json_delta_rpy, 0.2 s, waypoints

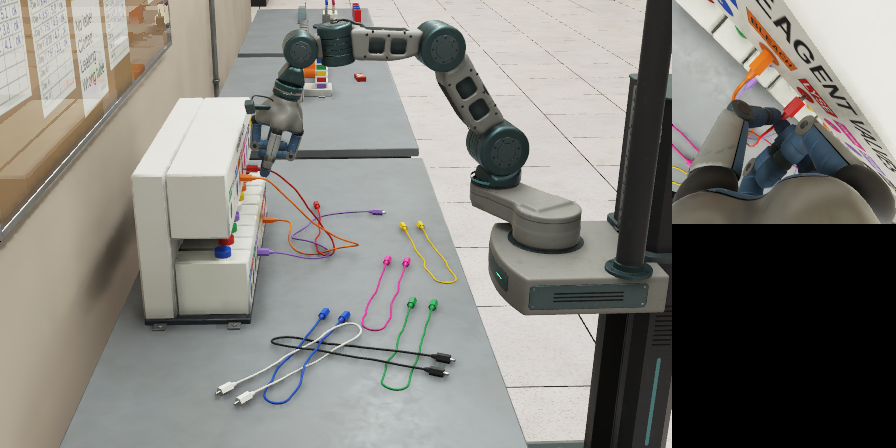R 648 -88 214, 30 1 -95, 1 -100 0, 0, tips 0 -18 156, -23 0 94, 0 -4 148, 15 0 121. Base. Camera 565 1698 789, -3 -93 -37, -100 4 -1

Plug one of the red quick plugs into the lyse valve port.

{"arm": {"position": {"x": 8.1, "y": 0.3, "z": 2.9}, "rotation": {"roll": 0.0, "pitch": -0.2, "yaw": 0.0}, "thumb": {"thumb_x": 0.0, "thumb_y": 11.1, "thumb_z": -5.8}, "index": {"index_x": -0.1, "index_y": 0.0, "index_z": 3.9}, "middle": {"middle_x": 0.0, "middle_y": -5.9, "middle_z": -3.9}, "ring": {"ring_x": 6.4, "ring_y": 0.0, "ring_z": -10.7}}}
